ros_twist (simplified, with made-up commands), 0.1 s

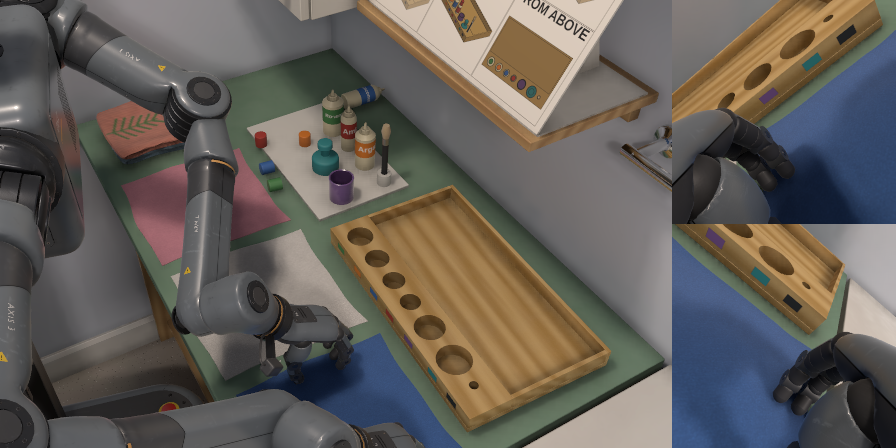R 454 -439 17, 0 1 -100, 97 23 0, 50, tips 17 13 124, 27 80 125, 6 80 124, -16 81 121. L 416 -248 26, 1 0 -100, -97 -23 -1, 51, tips 17 -13 124, 27 -80 125, 6 -80 125, -16 -81 121. Camera 261 -930 991, 19 70 -69, 96 -27 -1

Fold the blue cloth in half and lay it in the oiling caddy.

right_twist: {linear: {x: 0.000, y: -0.001, z: -0.005}, angular: {x: 0.00, y: 0.00, z: 0.00}}
right_gripper: {position: 0.050}
right_thumb: {thumb_x: 0.000, thumb_y: 0.000, thumb_z: 0.000}
right_index: {index_x: 0.000, index_y: 0.000, index_z: 0.000}
right_middle: {middle_x: 0.000, middle_y: 0.000, middle_z: 0.000}
right_ring: {ring_x: 0.000, ring_y: 0.000, ring_z: 0.000}
left_twist: {linear: {x: -0.004, y: -0.001, z: -0.005}, angular: {x: 0.00, y: 0.00, z: 0.00}}
left_gripper: {position: 0.050}
left_thumb: {thumb_x: 0.000, thumb_y: 0.000, thumb_z: 0.000}
left_index: {index_x: 0.000, index_y: 0.000, index_z: 0.000}
left_middle: {middle_x: 0.000, middle_y: 0.000, middle_z: 0.000}
left_ring: {ring_x: 0.000, ring_y: 0.000, ring_z: 0.000}
